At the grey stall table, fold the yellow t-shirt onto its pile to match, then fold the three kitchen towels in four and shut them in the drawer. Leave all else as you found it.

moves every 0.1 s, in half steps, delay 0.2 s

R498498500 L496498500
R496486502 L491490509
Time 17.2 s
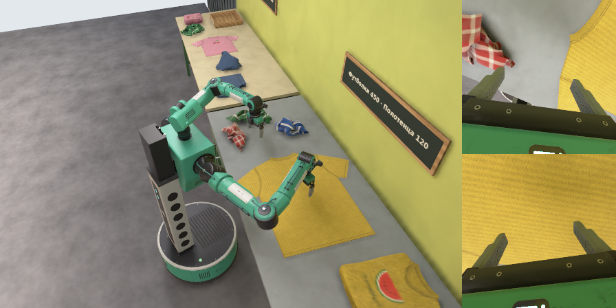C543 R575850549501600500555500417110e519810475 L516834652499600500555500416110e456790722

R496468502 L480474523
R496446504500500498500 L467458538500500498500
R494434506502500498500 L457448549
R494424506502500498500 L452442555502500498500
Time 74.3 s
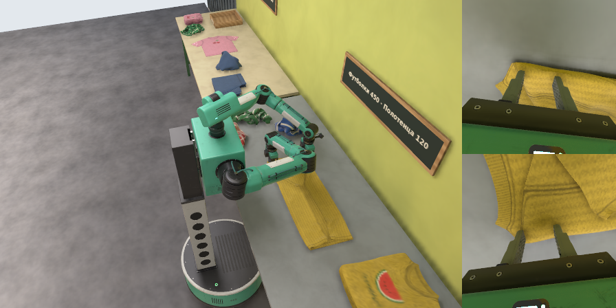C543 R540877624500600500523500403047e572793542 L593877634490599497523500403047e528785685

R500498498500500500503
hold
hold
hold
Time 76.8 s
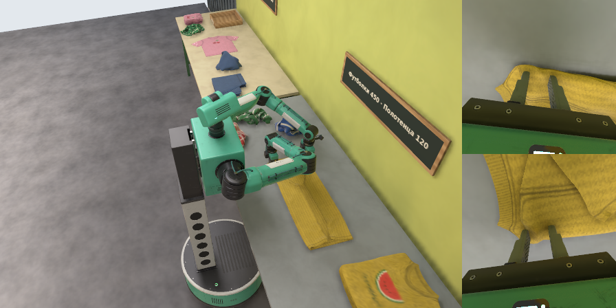C543 R540878623500600500523500403027e572794541 L593879633490599498523500403026e528787684

R501506490 L499504490
R501504490500500500494 L499504492500500500494
R501504490 L499504492
R501506492500500500494 L497504492500500500494
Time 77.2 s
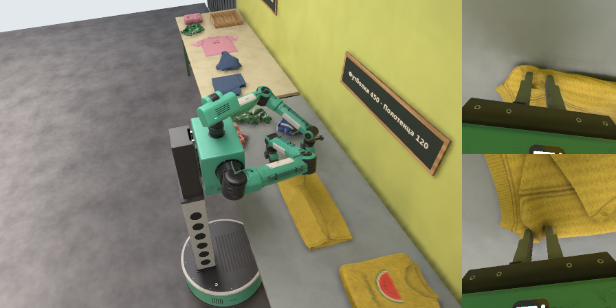C543 R540878622500600500524500403016e573794540 L593879632490600498523500403016e529787683

R501506490 L499504490
R501504490500500500497 L499504490500500500497
R501504490 L499504492
R501506490 L497504492
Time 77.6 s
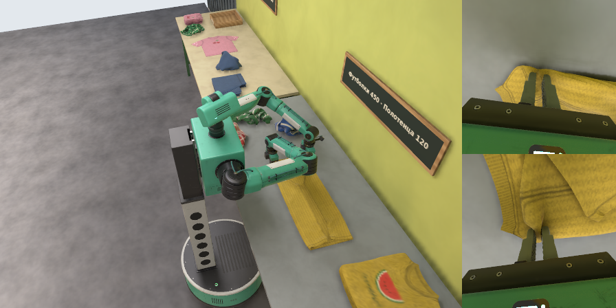C543 R541878621500600501524501403009e573794539 L594879631490600498523500403007e530787683

R501506490 L499504492
R501504490 L499504492
R501506492498502500500
L498504494498500500495
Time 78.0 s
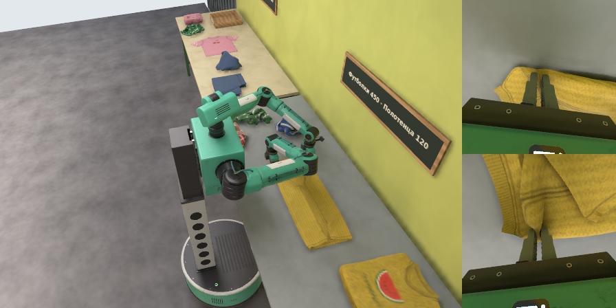C543 R541878620500600501524501403008e574794538 L594879630490600498524501403007e530787682

hold
hold
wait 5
R503494490 L499492492
R505482482 L501480486500502502500
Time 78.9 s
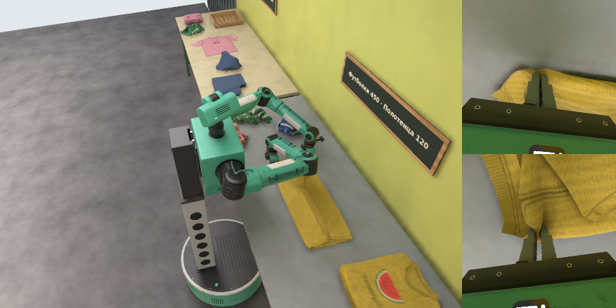C543 R541878620500600501523501403008e574794538 L594879630491600498524500403002e530787682

R504468476 L502466478
R504460472500500500495 L504456474502500502500
R506456468502500500500 L504452470504500500500
R508456463 L506452466504500500500
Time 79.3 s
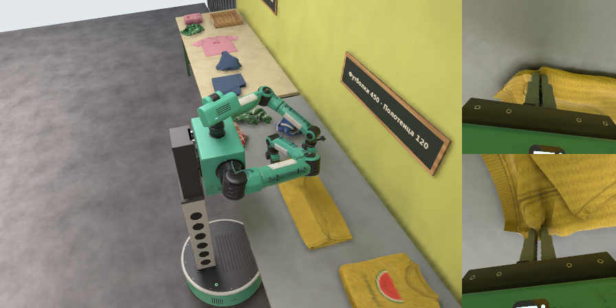C543 R542874616500600500523500403007e575792535 L594875627490599498523500403002e531786681

R510456463504500502500 L508454463504500500500
R508456463504500502500 L507454461504500500500
R507456461504500502500e517470455 L509454461506502500500e524474474
R507456461504500502500 L507454461506500500500e524472472
